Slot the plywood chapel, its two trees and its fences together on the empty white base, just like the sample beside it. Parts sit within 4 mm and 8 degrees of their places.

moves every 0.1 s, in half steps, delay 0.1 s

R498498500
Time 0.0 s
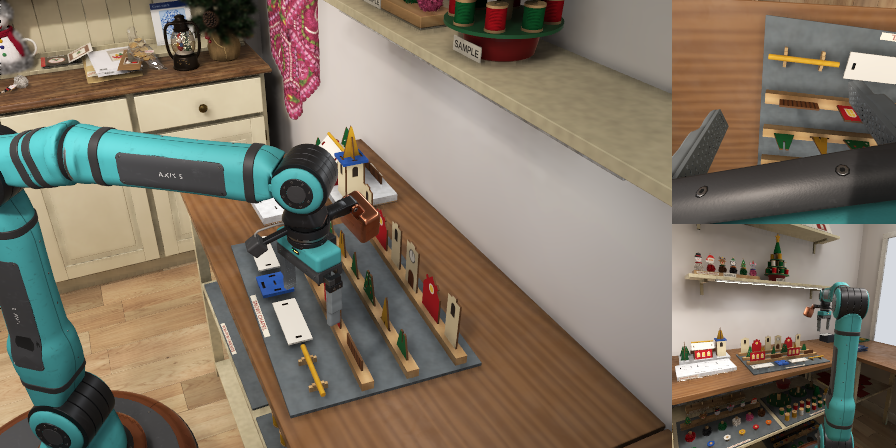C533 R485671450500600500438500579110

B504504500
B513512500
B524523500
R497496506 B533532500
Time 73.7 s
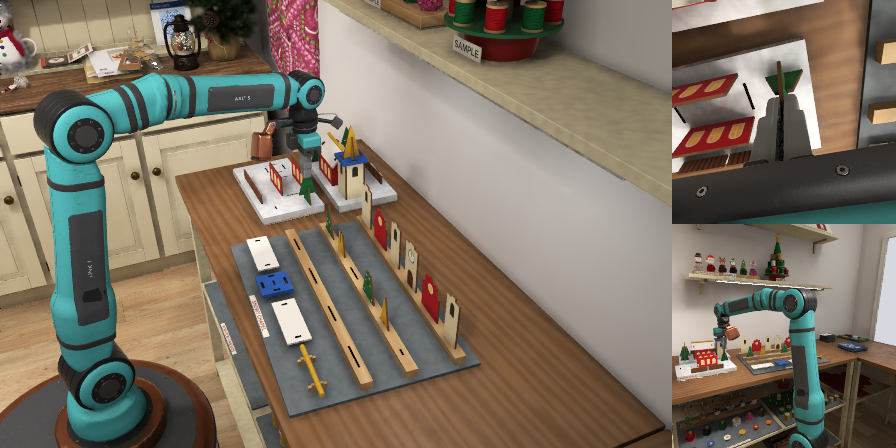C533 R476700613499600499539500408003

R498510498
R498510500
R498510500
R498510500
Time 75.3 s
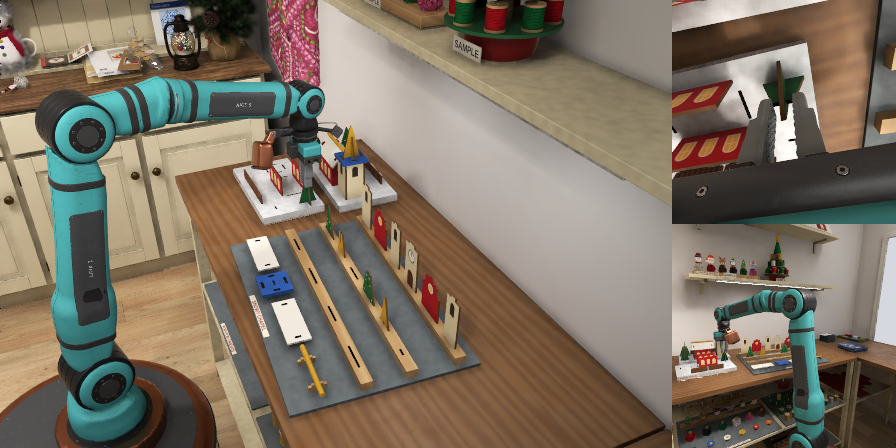C533 R476706613499600499539500408017

hold
hold
R498482500
R498466498
R501448494500502500500
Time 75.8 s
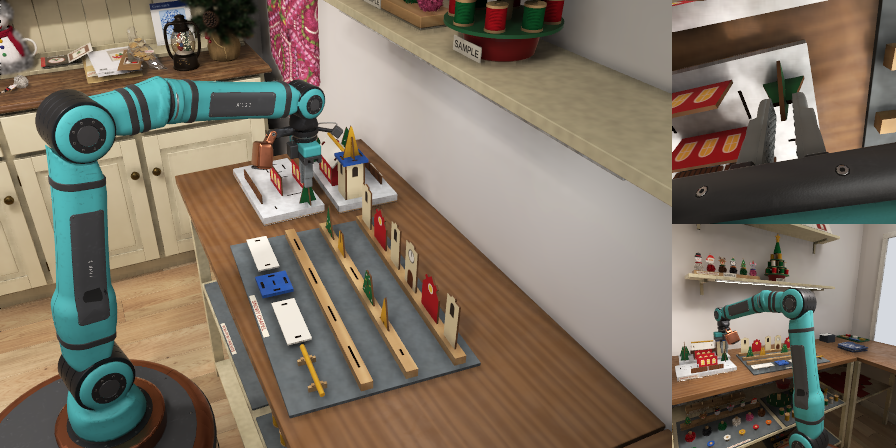C533 R476705613499600499539500408017

R504440484500506500503
R514438463500518500500
R520440438500530500500
R528448416500538500500
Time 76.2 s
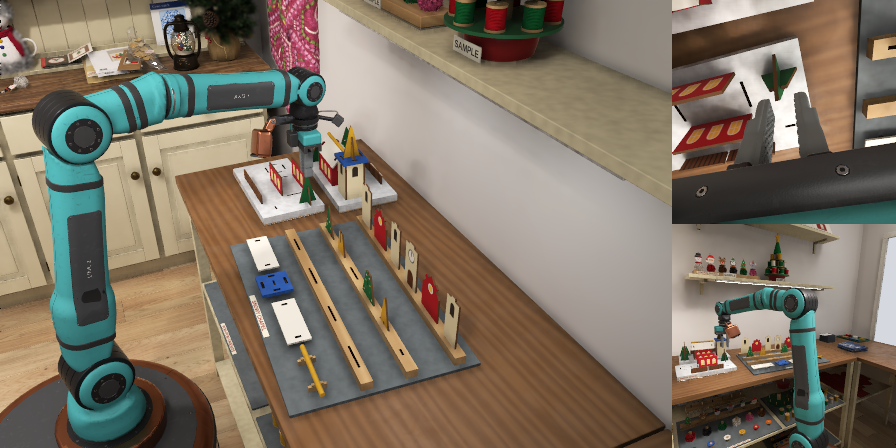C533 R477696611499600499535500406020

R531454407500542500500
R534466403500544500500
R534476401500544498503
R532484401500544498500
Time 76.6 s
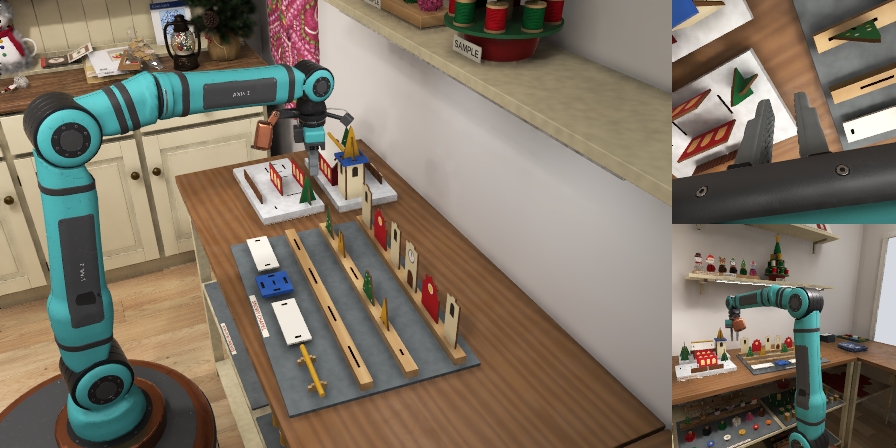C533 R482688595498600500511500401020

R532490403498544498500
R532494403498546500500
R534498403498546500500
R534498403500546500500
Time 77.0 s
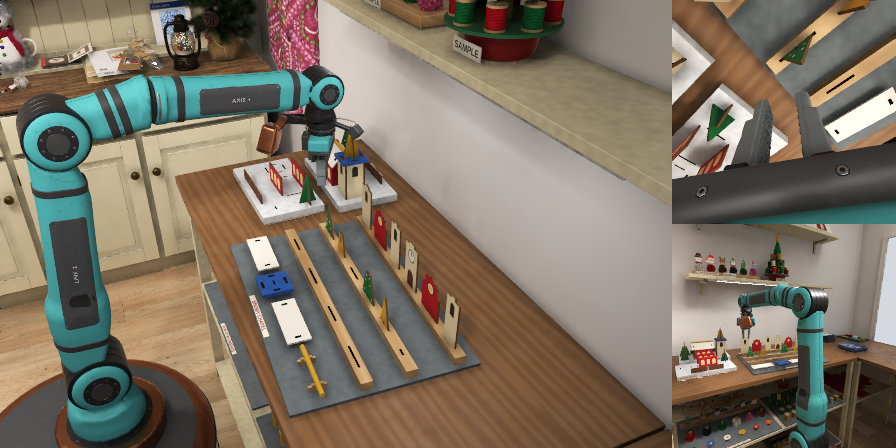C533 R488686578499600500483500401023

R532500403500544498500
R532504403500544498500
R532506403498544498500
R532508403498544500500
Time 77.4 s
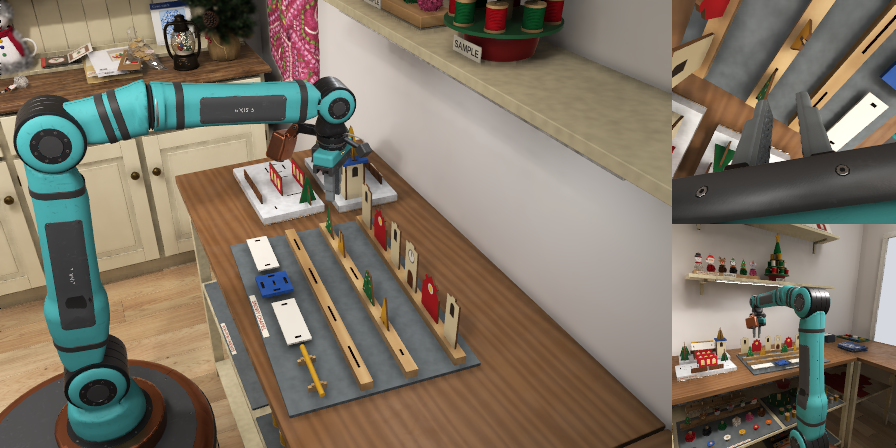C533 R495686561499600501457500410023

R531508405498544500500
R531510405498544500500
R531510405498544500500
R532512403498544500500
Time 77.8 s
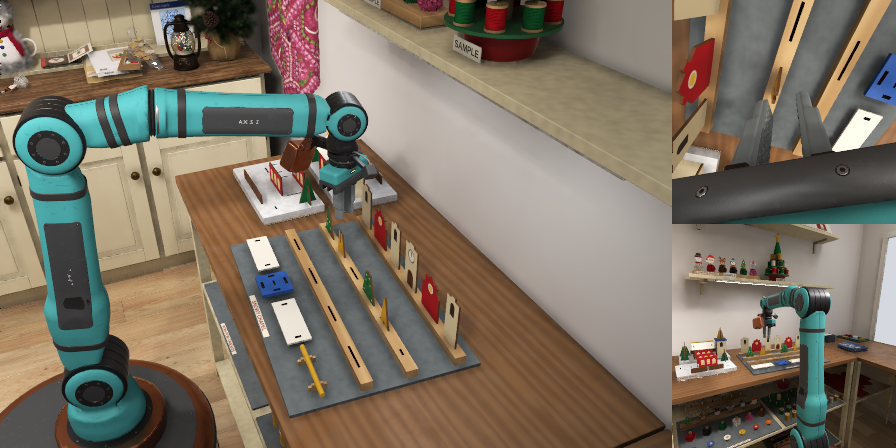C533 R501688544499600501434500425023

R532512403500544498500
R532514403498544498500
R531516407498544498500
R529522412498542500500
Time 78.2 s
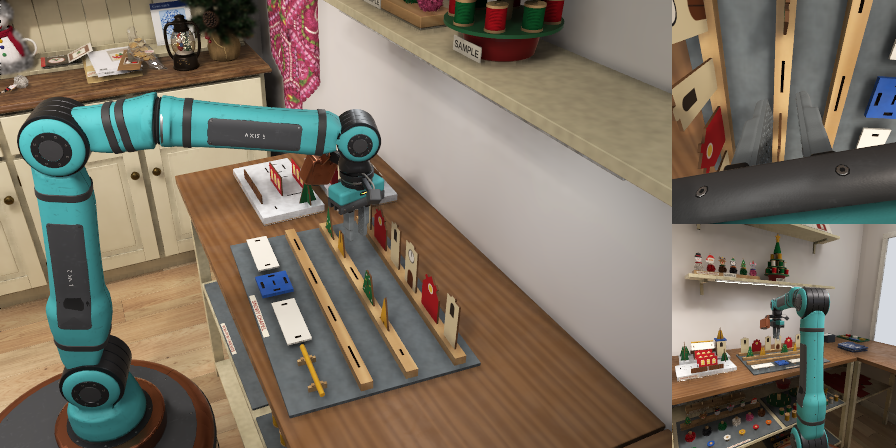C533 R507691526499600501416500446023

R525526424500536500500
R517530445500524500500
R509528471498514498500
R501518488
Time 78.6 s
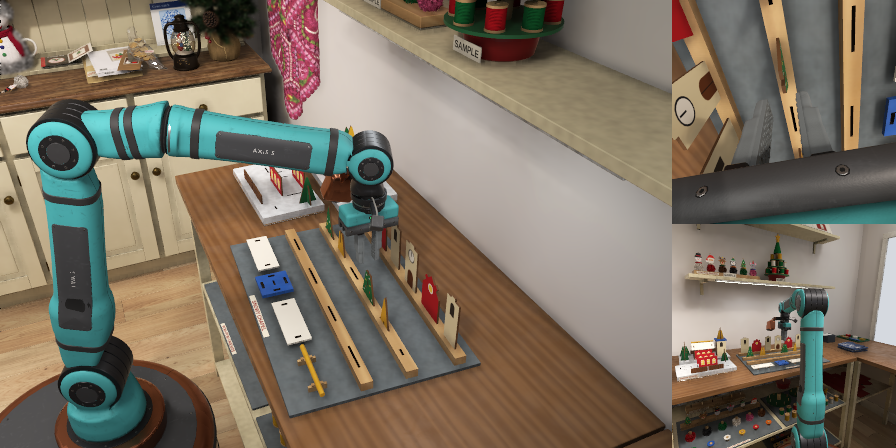C533 R512696512499600501406500466023

hold
R496500500500500500500
hold
hold
hold
